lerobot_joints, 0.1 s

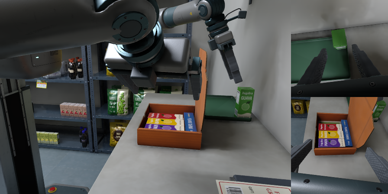R joints 66 68 -58 94 -52 69 -61, 609 -320 1049, 15 80 -58, 98 -18 0, 128. L joints 92 8 -86 60 -110 80 55, 841 19 1020, 41 1 -91, 3 -100 0, 60. Torso joints 698. Base. Camera 636 -774 1166, -14 95 -28, 99 15 0
{"right_j1.pos": 65.8, "right_j2.pos": 68.0, "right_j3.pos": -58.4, "right_j4.pos": 94.5, "right_j5.pos": -52.3, "right_j6.pos": 69.5, "right_j7.pos": -61.0, "right_grip.pos": 100, "left_j1.pos": 92.0, "left_j2.pos": 7.5, "left_j3.pos": -85.7, "left_j4.pos": 59.6, "left_j5.pos": -110.3, "left_j6.pos": 80.4, "left_j7.pos": 54.5, "left_grip.pos": 47, "t1.pos": 698.1, "forward.pos": 0.0, "left.pos": 0.0, "turn_left.pos": 0.0}

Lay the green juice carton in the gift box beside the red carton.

{"right_j1.pos": 65.8, "right_j2.pos": 68.0, "right_j3.pos": -58.4, "right_j4.pos": 94.4, "right_j5.pos": -52.3, "right_j6.pos": 69.5, "right_j7.pos": -61.0, "right_grip.pos": 100, "left_j1.pos": 90.7, "left_j2.pos": 6.5, "left_j3.pos": -86.2, "left_j4.pos": 57.5, "left_j5.pos": -111.1, "left_j6.pos": 79.0, "left_j7.pos": 54.3, "left_grip.pos": 47, "t1.pos": 698.0, "forward.pos": 0.0, "left.pos": 0.1, "turn_left.pos": 0.0}
